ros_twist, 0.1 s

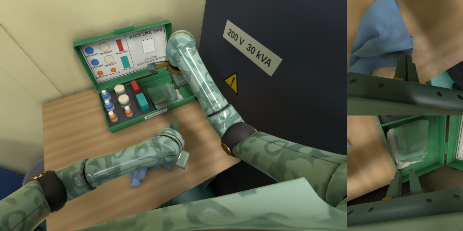R 568 -110 165, 32 0 -95, 92 22 32, 17. L 309 -48 43, 15 -10 -98, -55 -83 0, 2. Base. Head -11 56. Camera 124 -14 616, 55 -11 -83, -20 -98 0

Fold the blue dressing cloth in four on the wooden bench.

right_twist: {linear: {x: 0.000, y: 0.000, z: 0.000}, angular: {x: 0.00, y: 0.00, z: 0.00}}
right_gripper: {position: 0.017}
left_twist: {linear: {x: 0.012, y: 0.023, z: 0.062}, angular: {x: -0.05, y: -0.09, z: -0.09}}
left_gripper: {position: 0.004}
cmd_vel: {linear: {x: 0.000, y: 0.000}, angular: {z: 0.00}}
head: {pan: 0.00, tilt: 0.00}
